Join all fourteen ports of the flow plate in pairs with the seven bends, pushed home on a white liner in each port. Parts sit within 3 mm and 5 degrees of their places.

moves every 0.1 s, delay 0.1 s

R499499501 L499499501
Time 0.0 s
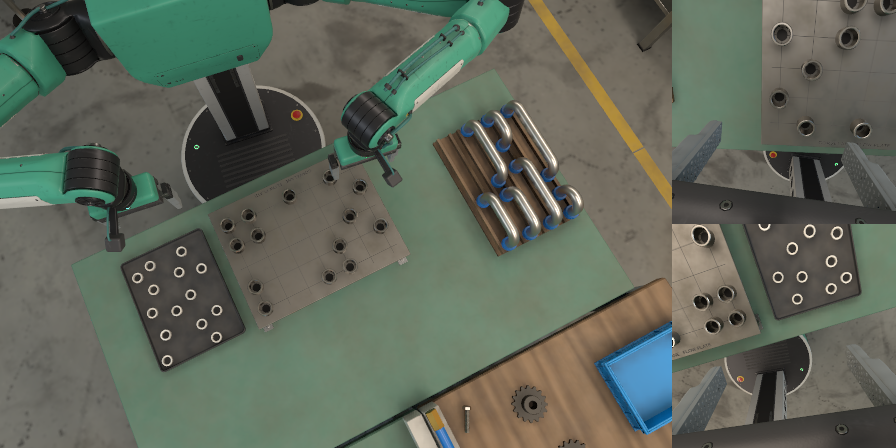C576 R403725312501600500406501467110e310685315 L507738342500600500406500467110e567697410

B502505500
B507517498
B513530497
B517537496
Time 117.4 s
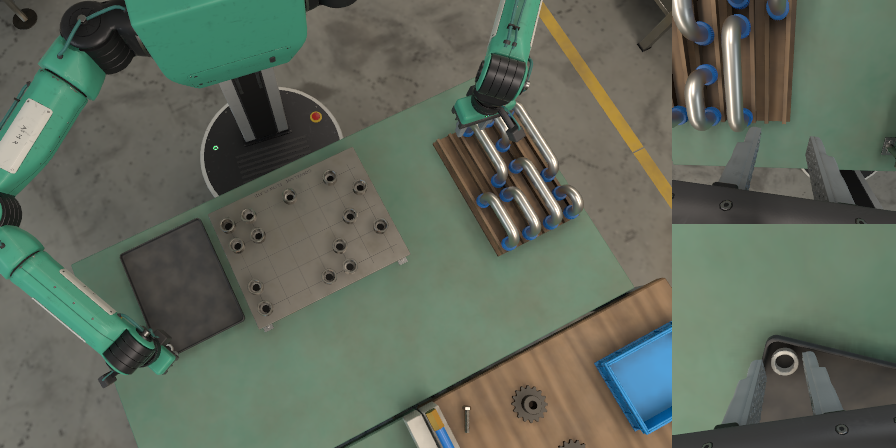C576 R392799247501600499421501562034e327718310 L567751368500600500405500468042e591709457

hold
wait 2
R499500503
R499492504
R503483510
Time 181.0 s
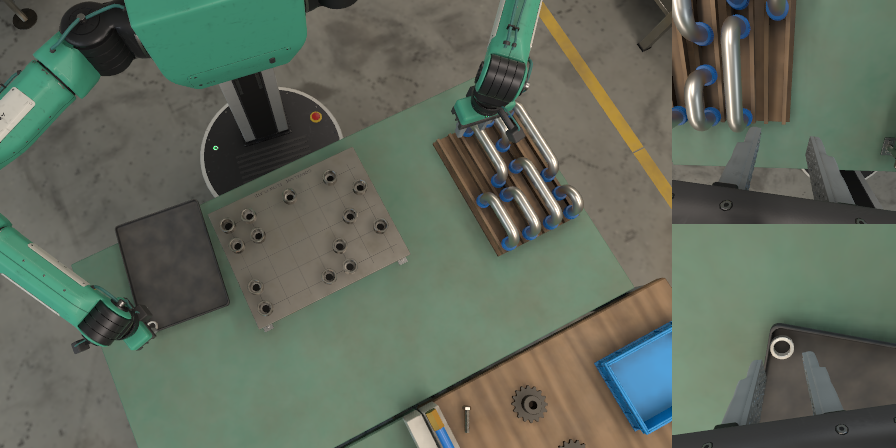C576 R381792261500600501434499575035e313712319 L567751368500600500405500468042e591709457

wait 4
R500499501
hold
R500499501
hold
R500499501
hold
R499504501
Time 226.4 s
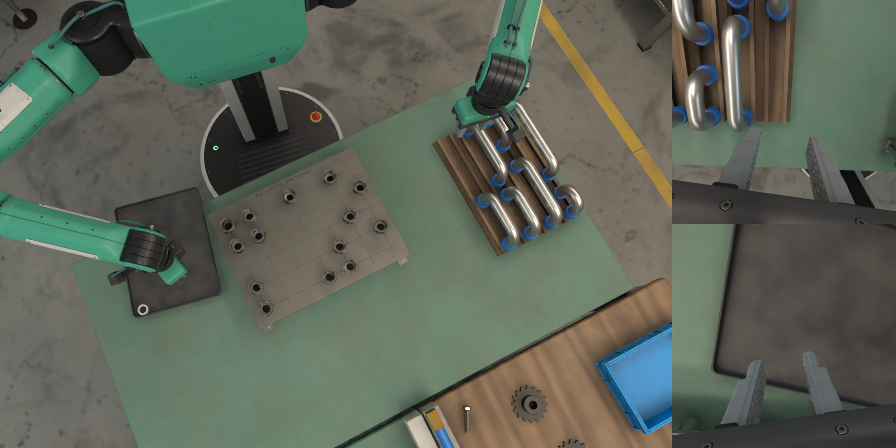C576 R398784293500600500434500575035e311708321 L567751368500600500405500468042e591709457

R463511467
R464511468
R467510471
R475506479e498500502 Le499500498
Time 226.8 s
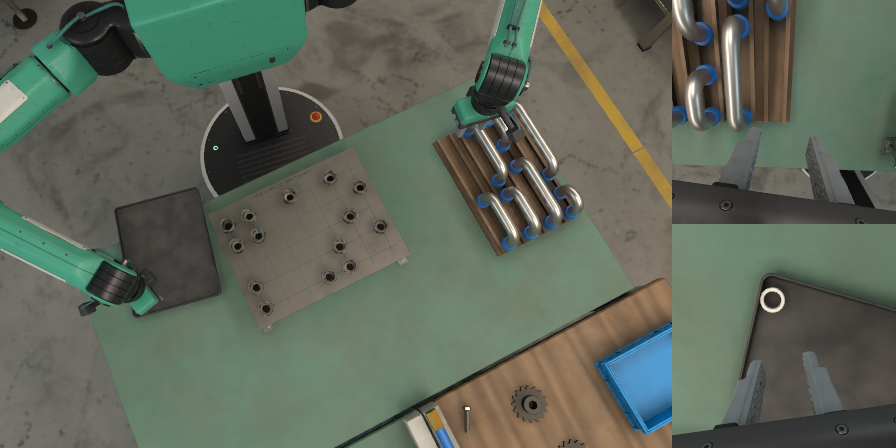C576 R382790278500600500434500575035e305711326 L567751368500600500405500468042e591709457

R484504487
R493501494
hold
hold
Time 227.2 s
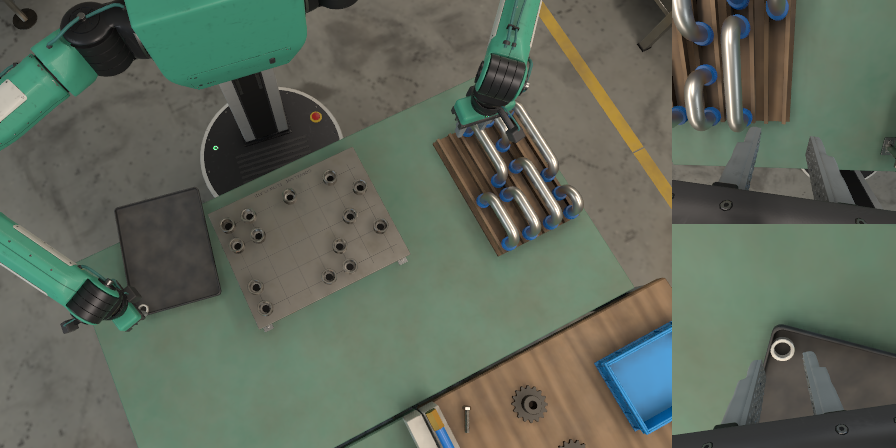C576 R375792271500600500434500575035e304711327 L567751368500600500405500468042e591709457

hold
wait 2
R501499501
hold
hold
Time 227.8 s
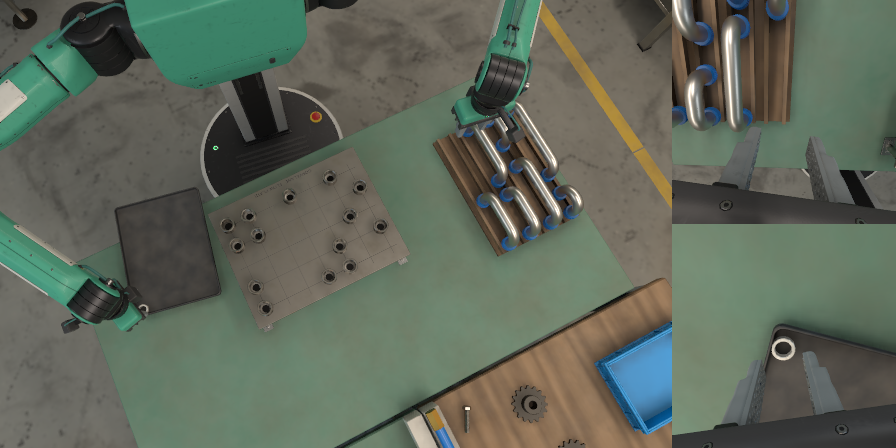C576 R375792271500600500434500575035e304711327 L567751368500600500405500468042e591709457

hold
R499507500
R498515500
R499515500
R500511501
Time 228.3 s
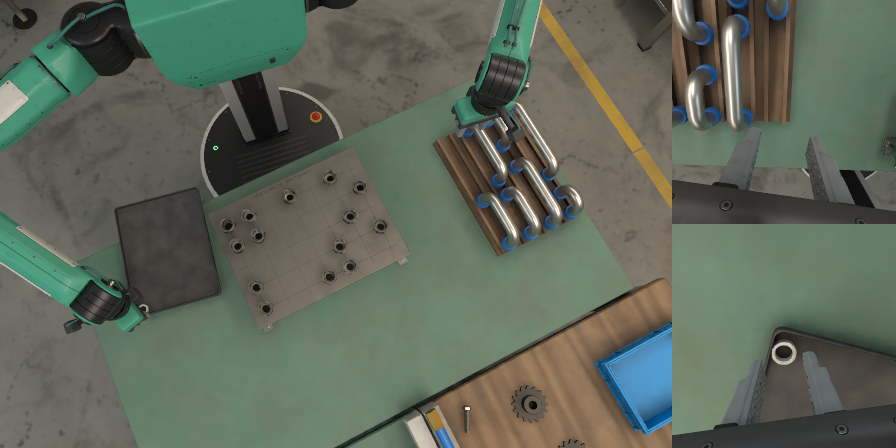C576 R375795271500600500434500575035e305712326 L567751368500600500405500468042e591709457

R500508501
R499507501
R499505501
R499505501501500500484
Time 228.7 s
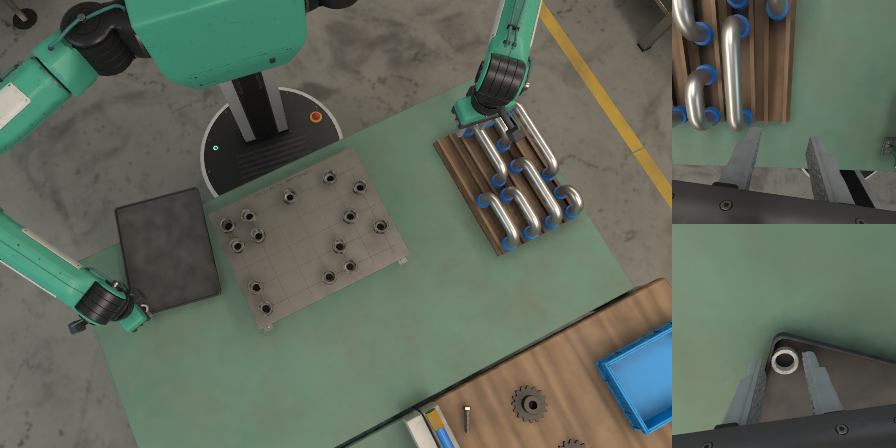C576 R375799271500600500434500575035e305713325 L567751368500600500405500468042e591709457

hold
hold
hold
R498504503
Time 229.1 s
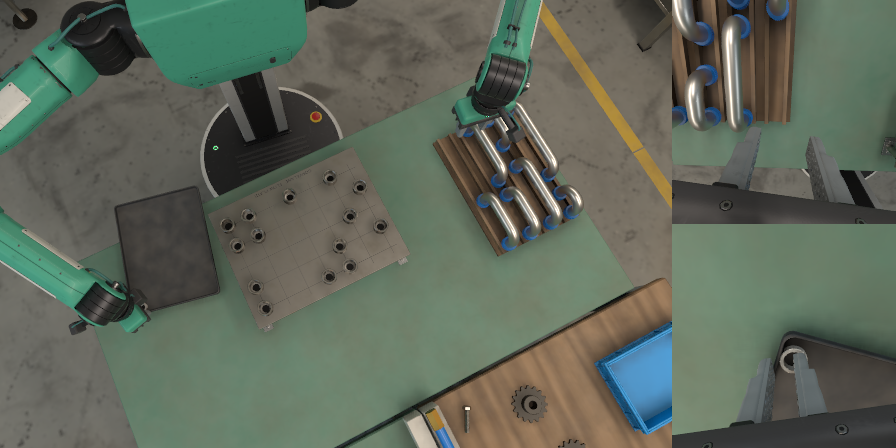C576 R375799270501600500434501575019e306714325 L567751368500600500405500468042e591709456

R499497504
R502488506
R513479514
R525476524
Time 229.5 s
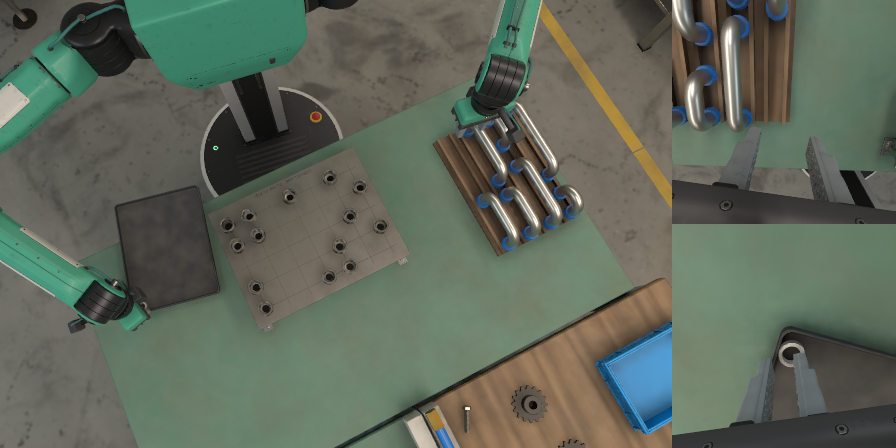C576 R376796272500600500434500575019e305713326 L567751368500600500405500468042e591709457

R533479532e508491493
R537483535e512491489
R538484536500500500500e515493487 Le499497498
R539484537e518493485
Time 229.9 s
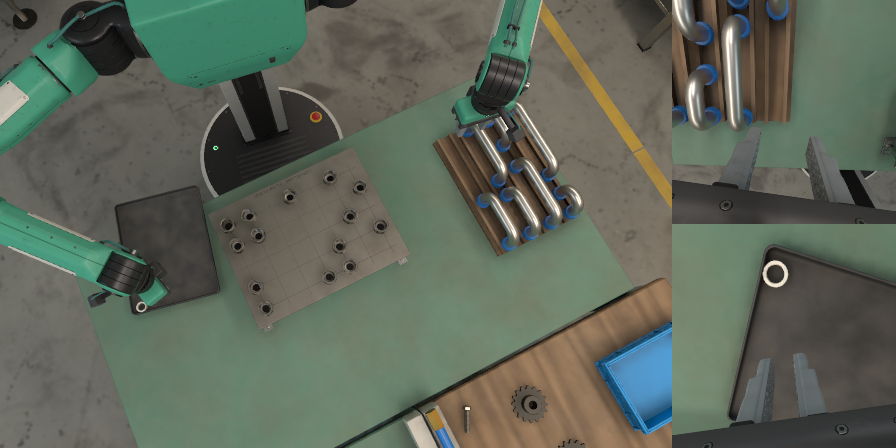C576 R391787286500600500434500575019e308710324 L567751368500600500405500468042e591709457

R538484537500500500500 Le501503497
R538483537
R539484537
R539484536e532491480
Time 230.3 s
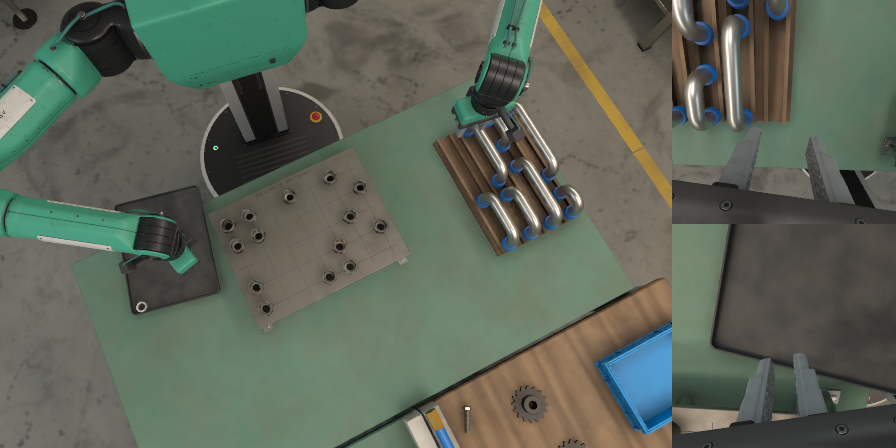C576 R408780302500600500434500575019e316707317 L567751368500600500405500468042e591709457

R538489536e538491479
R536494535e538496480
R527500526e531499485
R516505517
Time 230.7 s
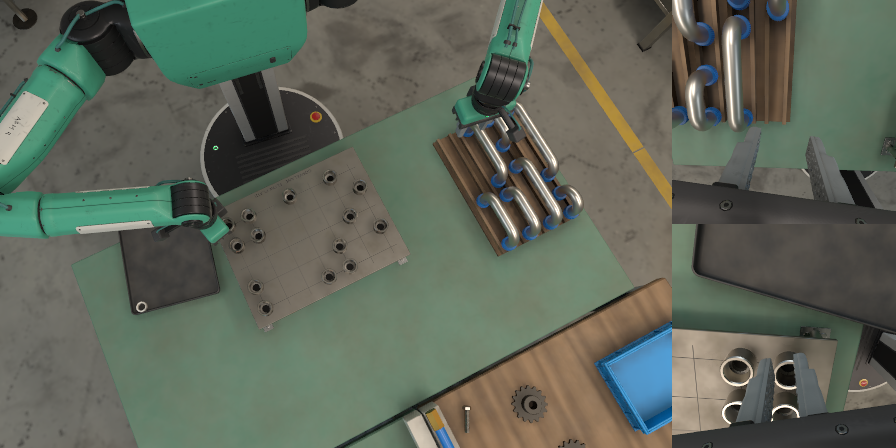C576 R424777318499600500434500575019e332704308 L567751368500600500405500468042e591709457

R507503508
hold
hold
hold
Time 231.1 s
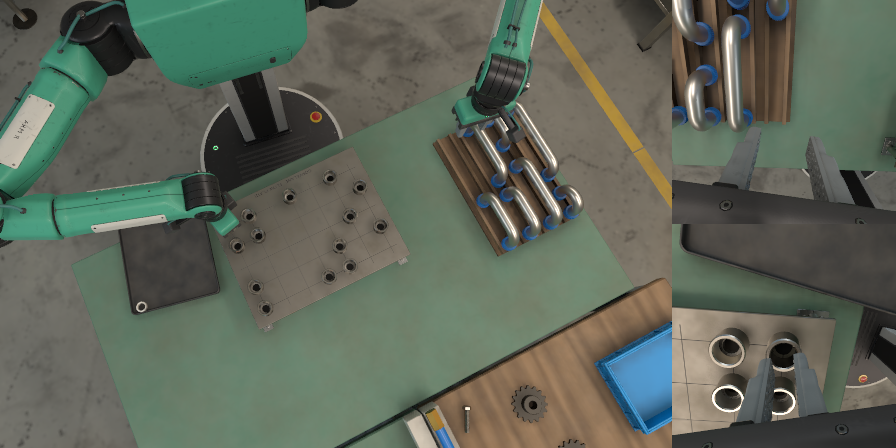C576 R428778321500600500434499575019e338704306 L567751368500600500405500468042e591709457

hold
hold
R498500501
R497500500
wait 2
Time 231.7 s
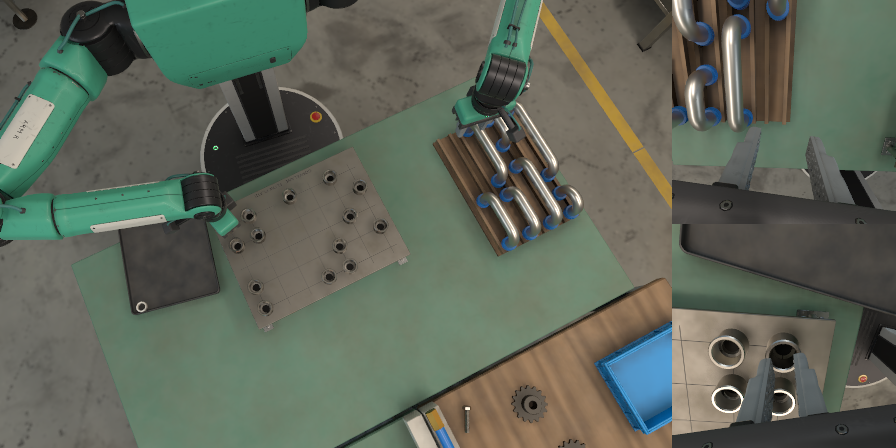C576 R427778320500600501434500575019e337704306 L567751368500600500405500468042e591709457

R499499501
hold
R496499498499500500516
R491499494
R482500486500500500500
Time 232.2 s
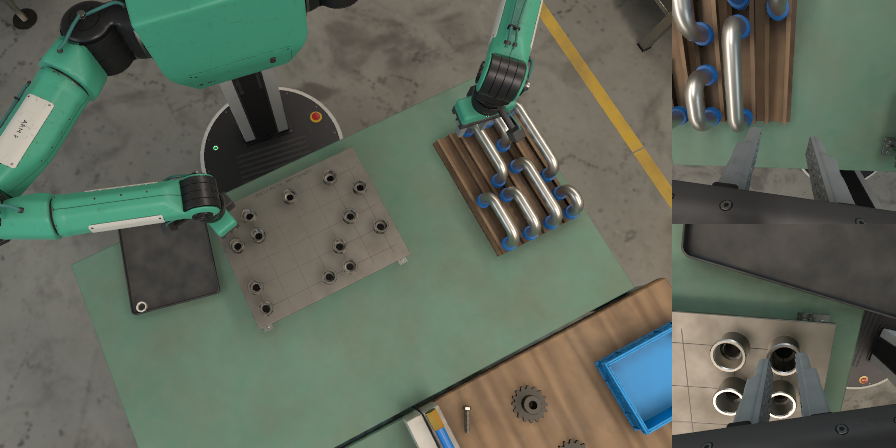C576 R426778320500600500434500575032e337704306 L567751368500600500405500468042e591709457

R472501477
R464504471
R462508469
R462510468
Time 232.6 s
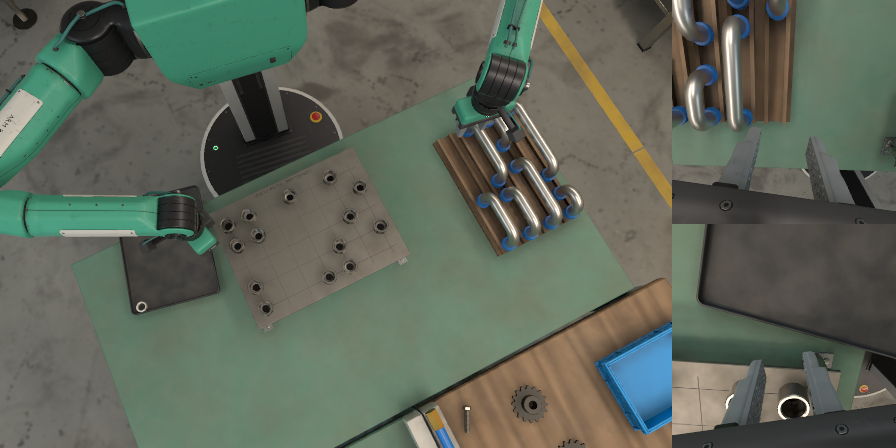C576 R414779309500600500434500575035e325706312 L567751368500600500405500468042e591709457

R462511468e474503518
R461511469500500500500
R462511469
R462511469
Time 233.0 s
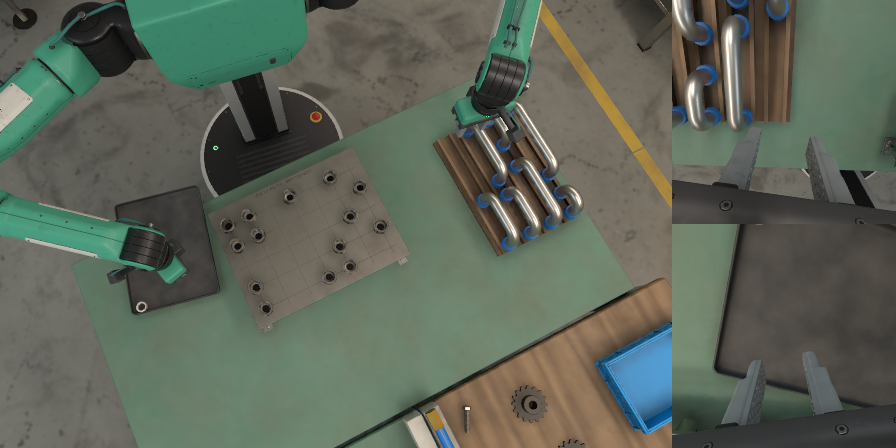C576 R398784294500600500434500575035e312708320 L567751368500600500405500468042e591709457

R462511468
R462511469
R464510470e493501507
R470508475
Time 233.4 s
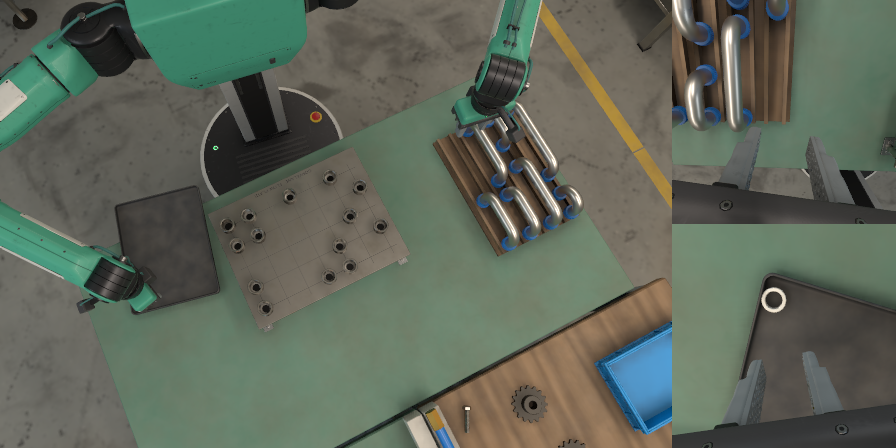C576 R381790280500600500434500575035e305711326 L567751368500600500405500468042e591709457

R480505483
R489503491
R496501497
R499499500500500500500
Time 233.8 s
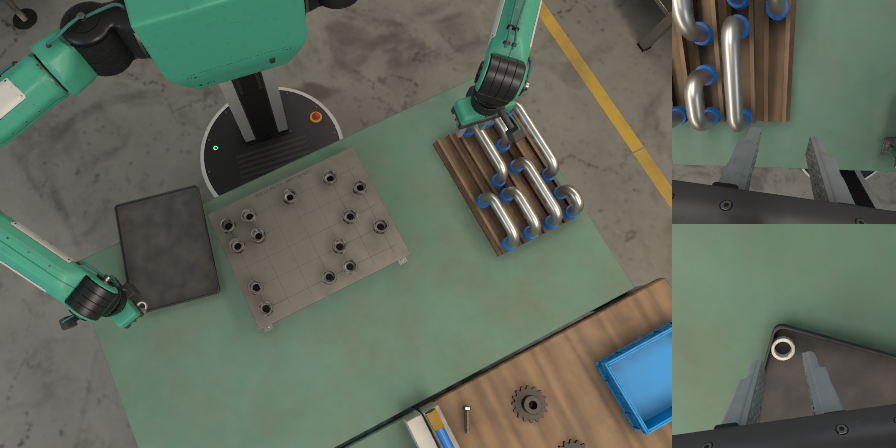C576 R374792273500600500434500575035e303711328 L567751368500600500405500468042e591709457

hold
R500499501
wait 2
R501499502
hold
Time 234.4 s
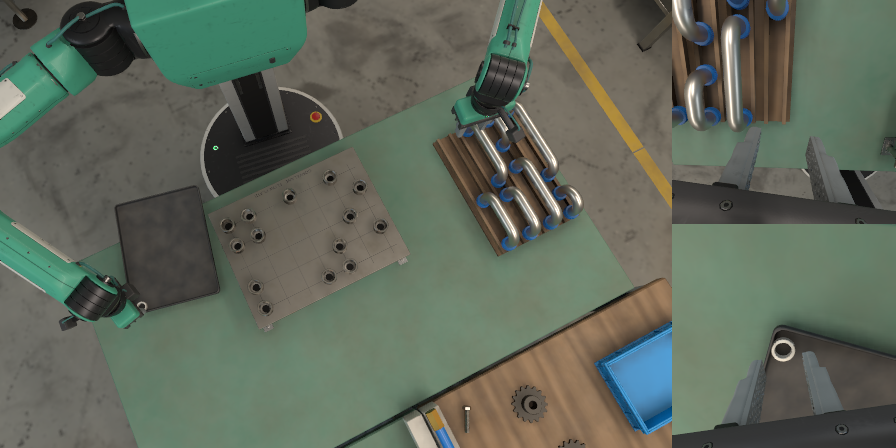C576 R374792273500600500434500575035e303711328 L567751368500600500405500468042e591709457

hold
hold
R499508500
R499515500
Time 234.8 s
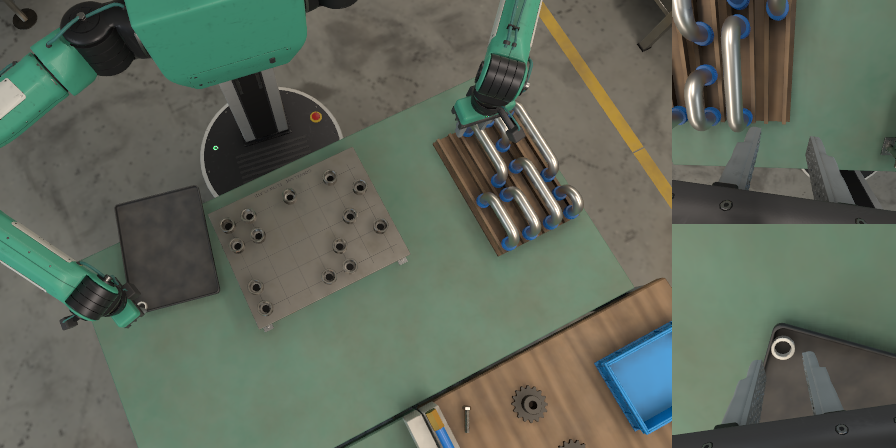C576 R374792273500600500433500575035e303711328 L567751368500600500405500468042e591709457

R499515500
R499511501
R499509501
R499507501
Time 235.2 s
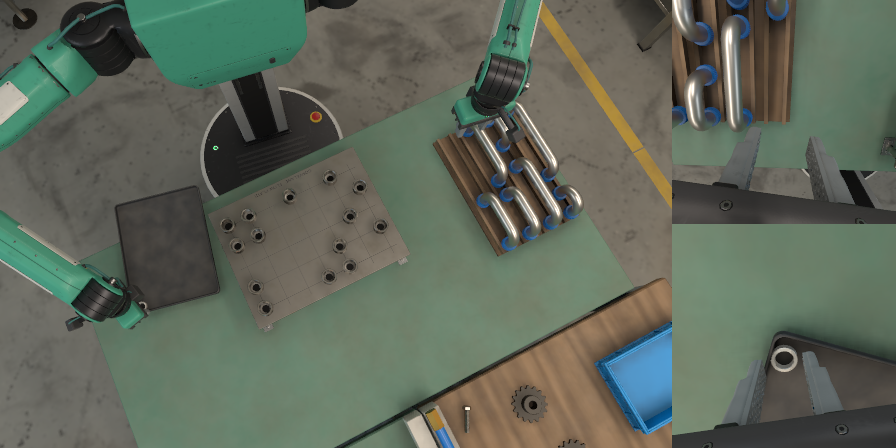C576 R374798273500600500433500575035e304713327 L567751368500600500405500468042e591709457

R499505501
R499505501500500500485
hold
R499505502501500501500
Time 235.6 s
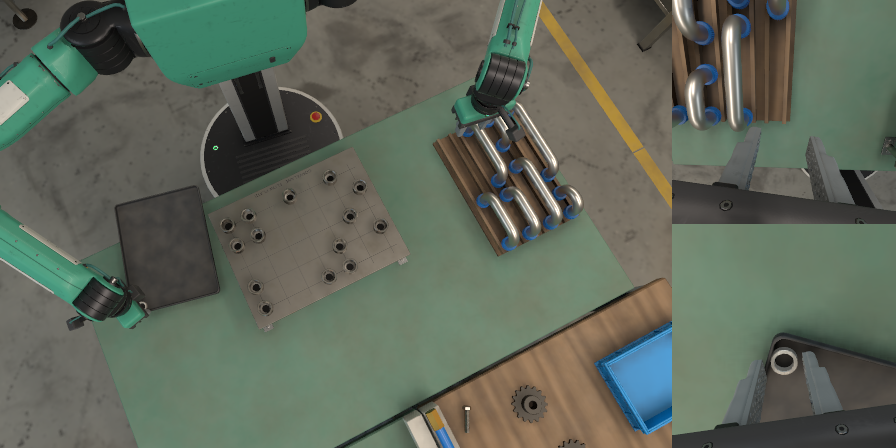C576 R374799272501600499433501575027e304713327 L567751368500600500405500468042e591709457

hold
R499504503
R500497504
R503489506
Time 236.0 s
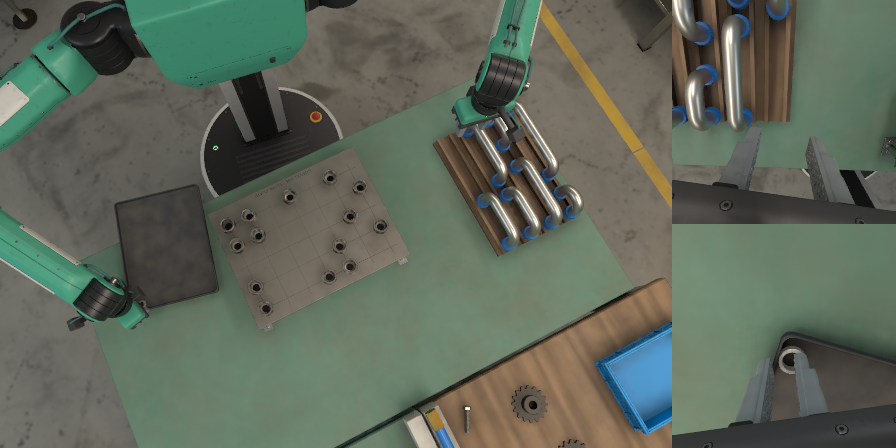C576 R374799272500600499434501575020e304713327 L567751368500600500405500468042e591709457

R513480513
R525476523e505491496
R534478530e510491491
R538482534e513492488
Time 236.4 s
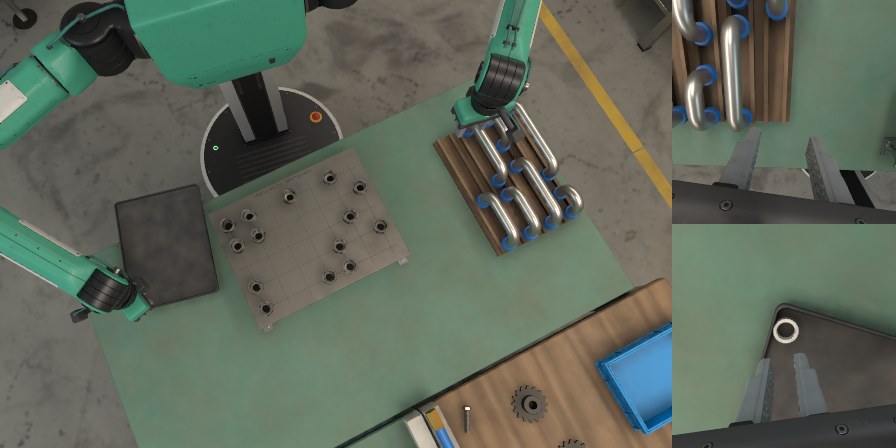C576 R380792278500600500434500575019e304711327 L567750368500600500405500468042e591709457

R539484536
R539484535
R539484536
R540484536
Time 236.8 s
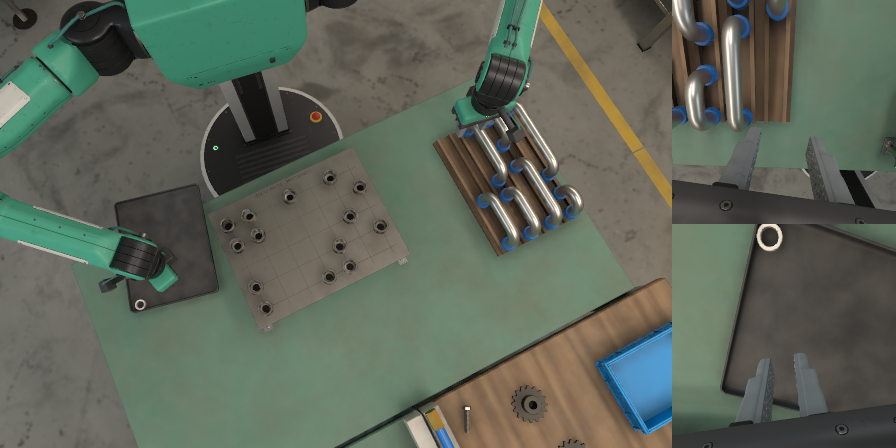C576 R397785293500600500433500575019e311708321 L567751368500600500405500468042e591709457

R540484536e531491479
R539485536500500500500e534490479
R538489535e537493479
R537494533e538497480
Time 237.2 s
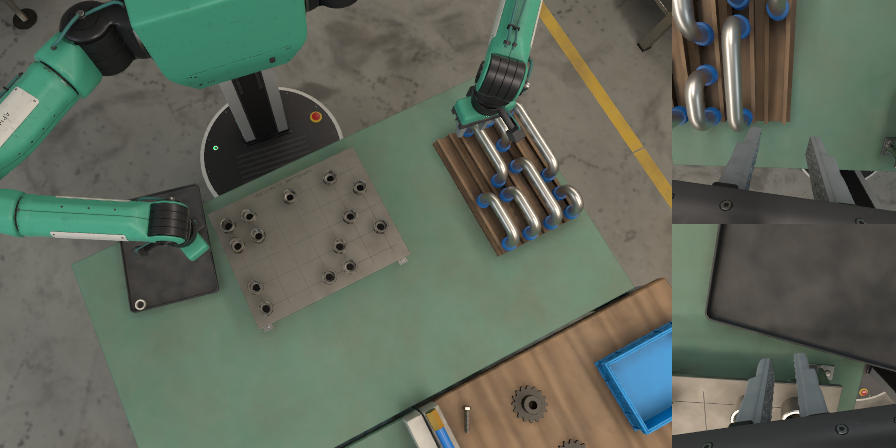C576 R414778309499600500434500575019e323705312 L567751368500600500405500468042e591709457

R528499525e531499485
R517504516
R507503508
hold
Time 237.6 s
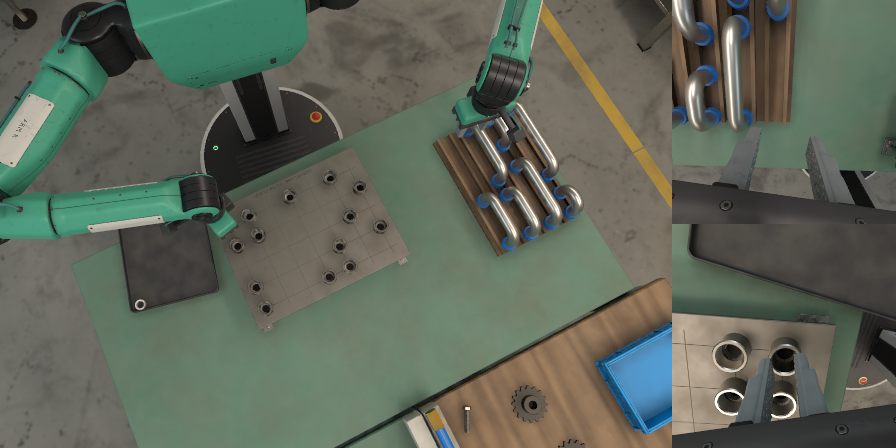C576 R427778320499600500434499575019e337704306 L567751368500600500405500468042e591709457

hold
hold
hold
hold
R498500500
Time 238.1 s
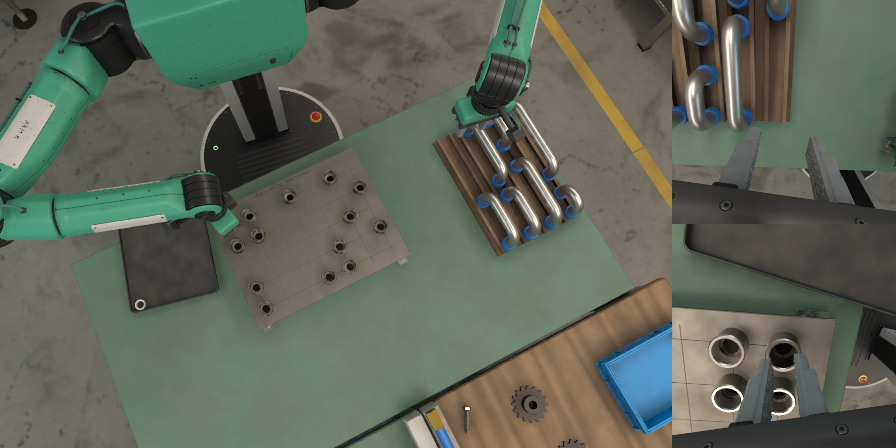C576 R428778321499600500434499575019e338704306 L567751368500600500405500468042e591709457

R497500500
hold
hold
hold
R494499496500500500516
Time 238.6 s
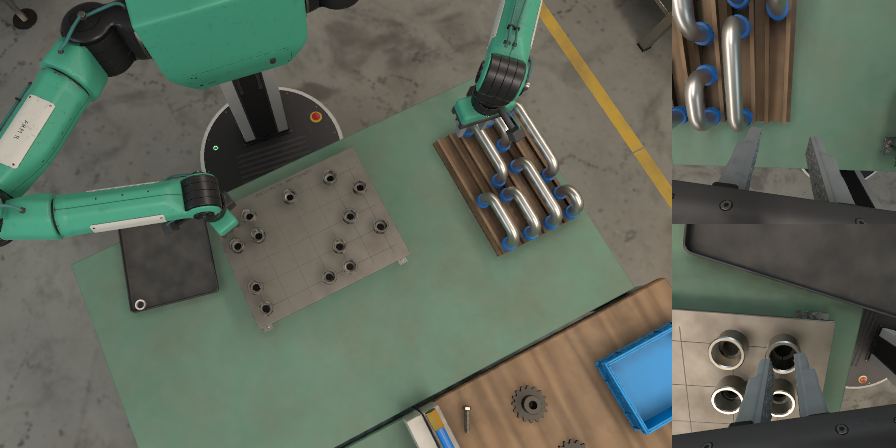C576 R427778320500600500434499575019e337704306 L567751368500600500405500468042e591709457

R486499490
R476500482
R467502474
R462506470e464503519
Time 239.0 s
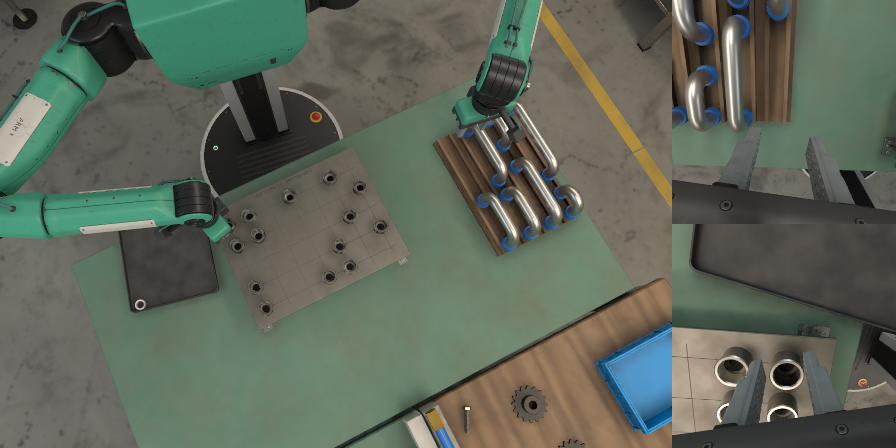C576 R422778316499600500434499575035e331705309 L567751368500600500405500468042e591709457

R461509469e468503519
R461510469e471505519
R461511469e472505519
R461511469
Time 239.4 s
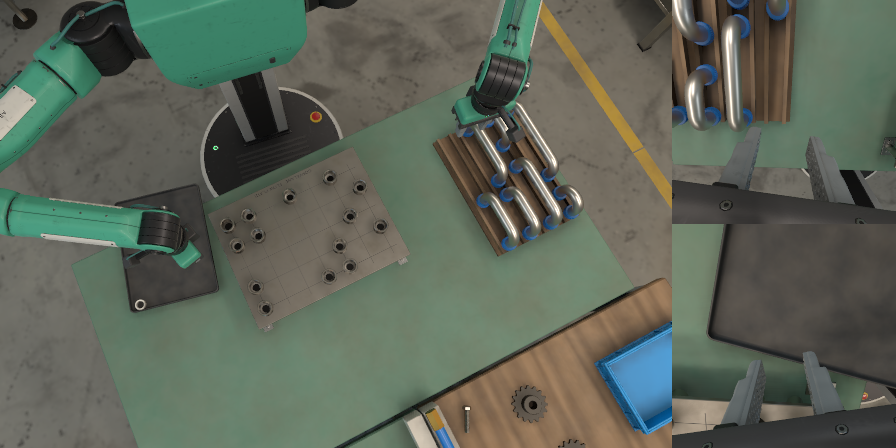C576 R405782302500600500433499575035e316707317 L567751368500600500405500468042e591709457

R461511469
R461512470500500500500
R462511470
R463510470
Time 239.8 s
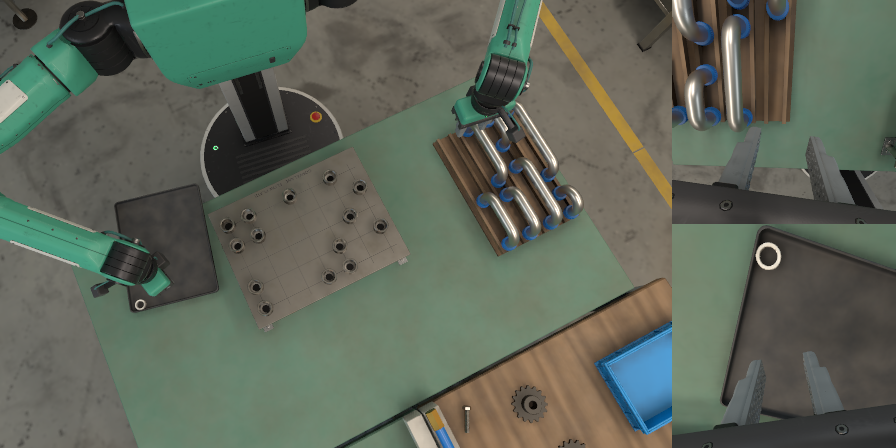C576 R389787287500600501433500575035e306709325 L567751368500600500405500468042e591709457

R466510473
R475507480
R484504487
R492501494
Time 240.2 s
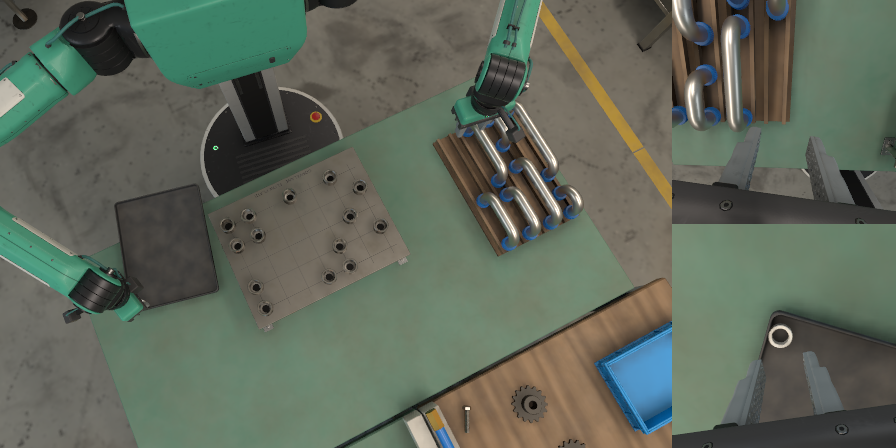C576 R375791275500600501433500575035e302711329 L567751368500600500405500468042e591709457

hold
hold
hold
hold
hold
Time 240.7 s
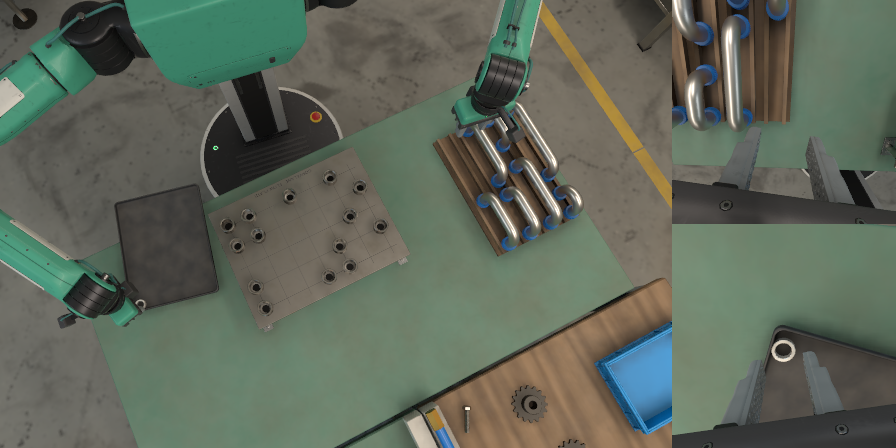C576 R373792274500600500433500575035e302712329 L567751368500600500405500468042e591709457

R501499502
hold
hold
hold
R499508500e503499497 Le499500498
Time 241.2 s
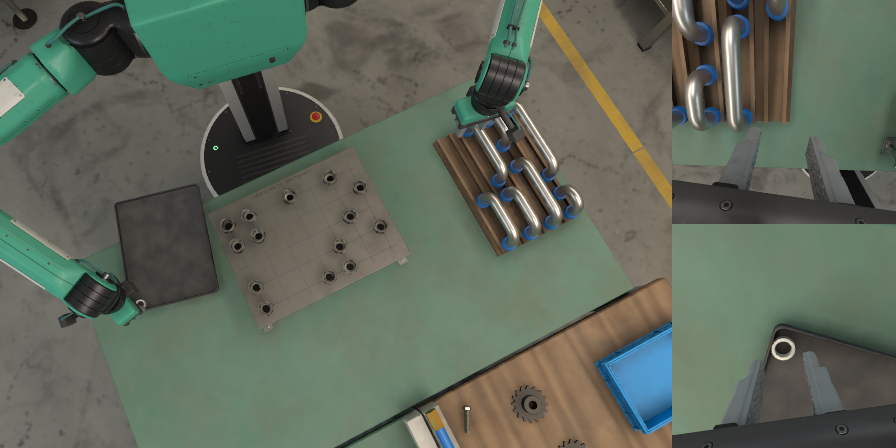C576 R373792274500600500433500575035e302712329 L567751368500600500405500468042e591709457

R499515500
R499514500
R500511501
R500509501
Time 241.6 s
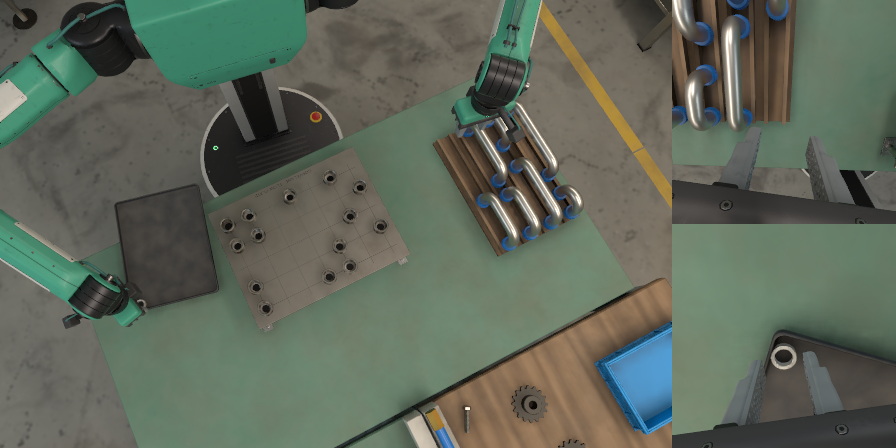C576 R373797274500600500434500575035e303712328 L567751368500600500405500468042e591709457

R499507501
R499505501
R499505501500500500484
hold
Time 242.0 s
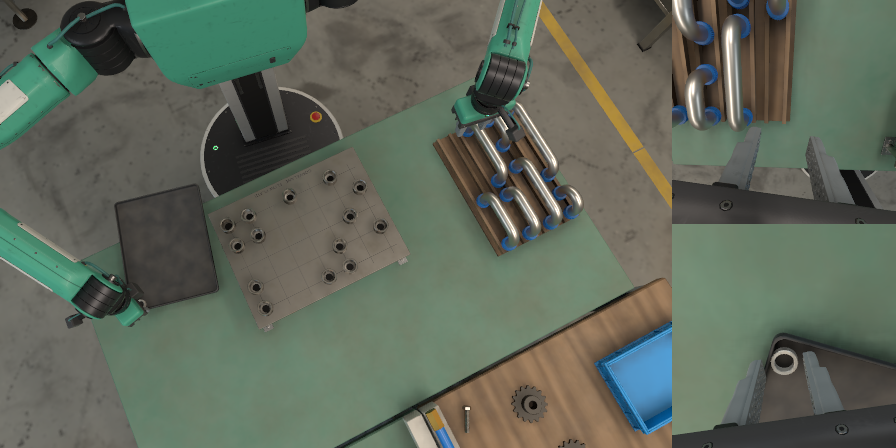C576 R373799274500600500433500575035e303713328 L567751368500600500405500468042e591709457

hold
hold
R498504502
R500497503
R503489506
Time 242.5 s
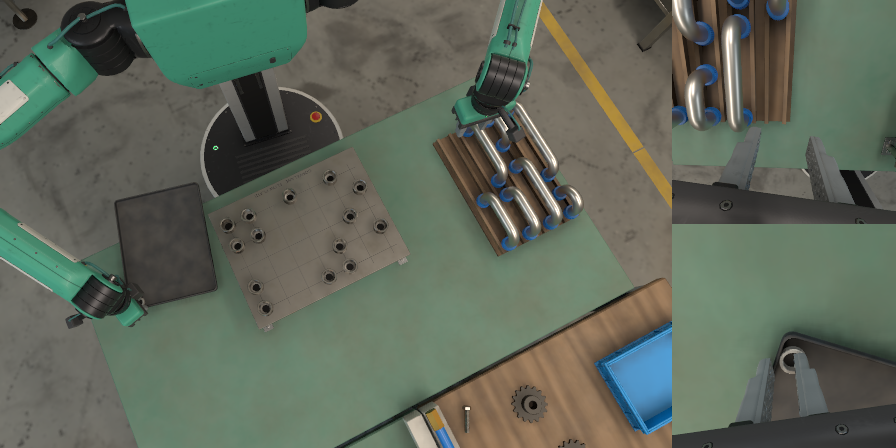C576 R373799273501600499433501575020e303713328 L567751368500600500405500468042e591709457

R514480513
R525476523
R534478530e508492492
R538482533e514492487
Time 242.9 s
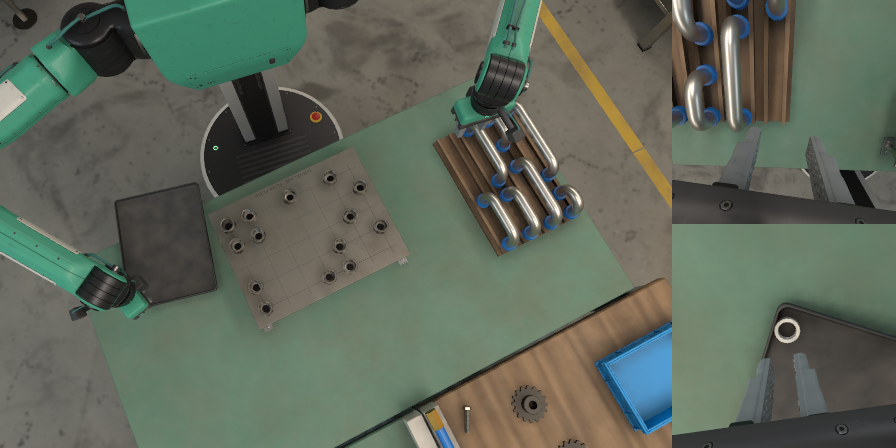C576 R379792279500600500433500575019e303711328 L567751368500600500405500468042e591709457

R540484534e517493484 Le501502497
R540484534e520493483
R540484535
R540483535
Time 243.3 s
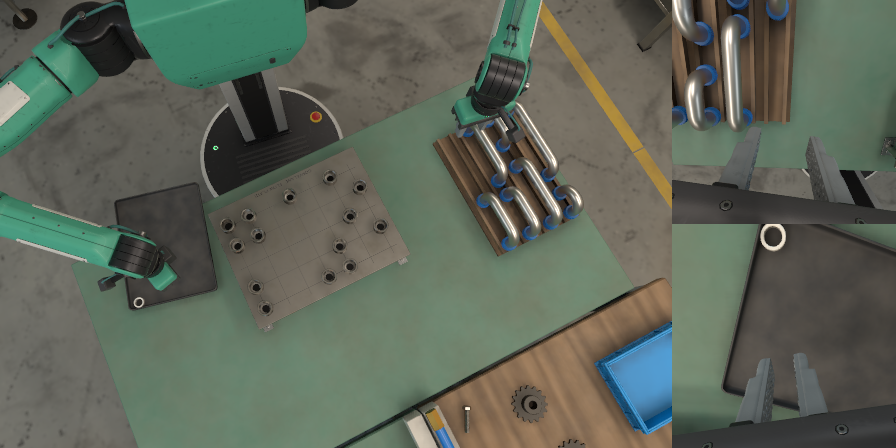C576 R396785294500600500433500575019e310708322 L567751368500600500405500468042e591710457

R540484535
R540486534
R539489534e539492478
R537494533
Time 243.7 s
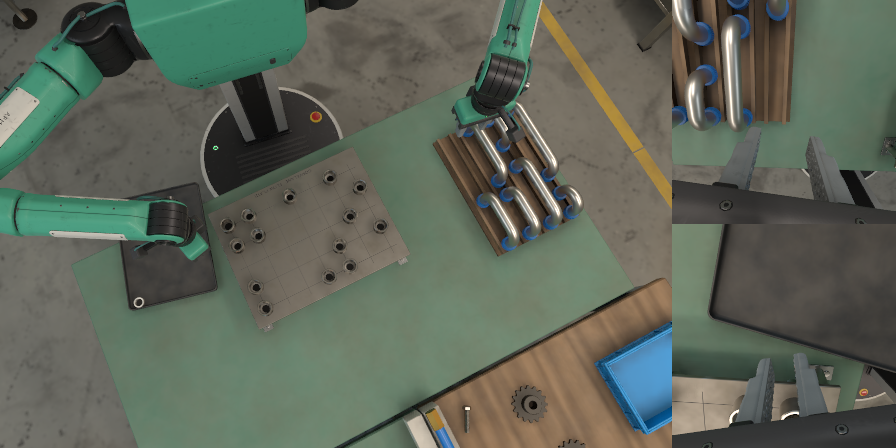C576 R414778309500600500434500575019e323705313 L567751368500600500405500468042e591710456

R528500525
R517504516
R507503507
hold
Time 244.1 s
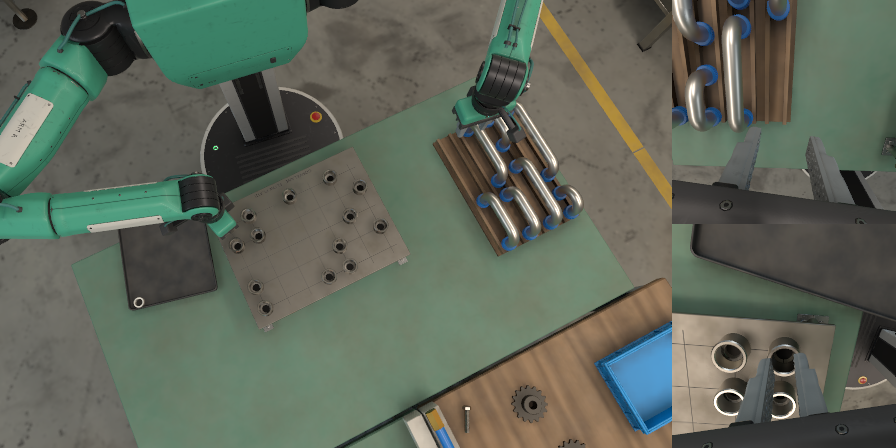C576 R427778320499600500433499575019e337704306 L567751368500600500405500468042e591709457

hold
hold
R499499501
hold
R496499498499500500516
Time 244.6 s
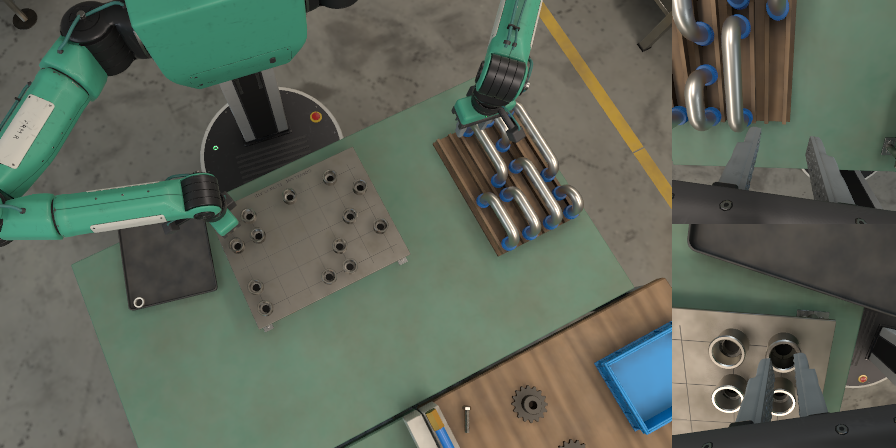C576 R427778321500600500433500575019e337705306 L567751368500600500405500468042e591709457

R490499494
R481500487500500500500
R471501478
R463504473
